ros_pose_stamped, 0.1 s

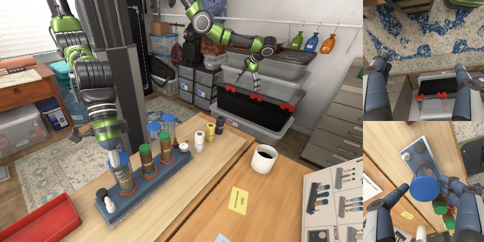R 660 -228 1018, 0 0 -100, -98 20 0, 60, tips 0 -38 145, 12 38 146, -12 39 146. L 442 593 970, 0 0 -100, -100 0 0, 126, tips 0 75 145, 12 -74 147, -12 -74 147. Base. Camera 1014 -248 1383, -68 44 -59, 55 84 -1
right_pose: {position: {x: 0.6600, y: -0.2276, z: 1.0180}, orientation: {x: -0.631, y: 0.775, z: -0.002, w: 0.001}}
right_gripper: {position: 0.0599}
right_thumb: {thumb_x: 0.0000, thumb_y: -0.0385, thumb_z: 0.1449}
right_index: {index_x: 0.0115, index_y: 0.0384, index_z: 0.1465}
right_middle: {middle_x: -0.0115, middle_y: 0.0386, middle_z: 0.1464}
left_pose: {position: {x: 0.4419, y: 0.5932, z: 0.9700}, orientation: {x: 0.707, y: -0.707, z: 0.000, w: 0.001}}
left_gripper: {position: 0.1261}
left_thumb: {thumb_x: 0.0000, thumb_y: 0.0752, thumb_z: 0.1454}
left_index: {index_x: 0.0115, index_y: -0.0741, index_z: 0.1465}
left_middle: {middle_x: -0.0115, middle_y: -0.0741, middle_z: 0.1465}
base: {forward: 0.0000, left: 0.0000, turn_left: 0.000}

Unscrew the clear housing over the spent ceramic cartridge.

right_pose: {position: {x: 0.6589, y: -0.2275, z: 1.0177}, orientation: {x: -0.621, y: 0.784, z: -0.002, w: 0.001}}
right_gripper: {position: 0.0607}
right_thumb: {thumb_x: 0.0000, thumb_y: -0.0391, thumb_z: 0.1450}
right_index: {index_x: 0.0115, index_y: 0.0383, index_z: 0.1465}
right_middle: {middle_x: -0.0115, middle_y: 0.0384, middle_z: 0.1465}
left_pose: {position: {x: 0.4419, y: 0.5935, z: 0.9698}, orientation: {x: 0.707, y: -0.707, z: 0.000, w: 0.001}}
